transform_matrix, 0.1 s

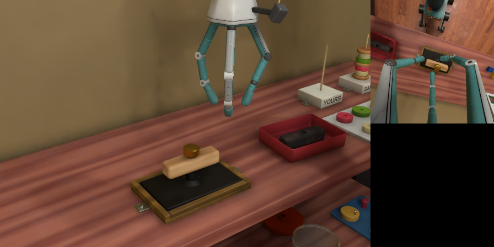R 426 60 200, 0 0 -100, 28 96 0, 50, tips 0 -31 199, 27 15 199, -27 16 200. Camera -106 564 526, 71 -54 -45, -61 -79 0
matrix: -0.961 0.275 -0.001 0.426 0.275 0.961 -0.003 0.060 0.000 -0.003 -1.000 0.200; gripper: 0.050; thumb: 0.000 -0.031 0.199; index: 0.027 0.015 0.199; middle: -0.027 0.016 0.200

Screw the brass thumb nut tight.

done
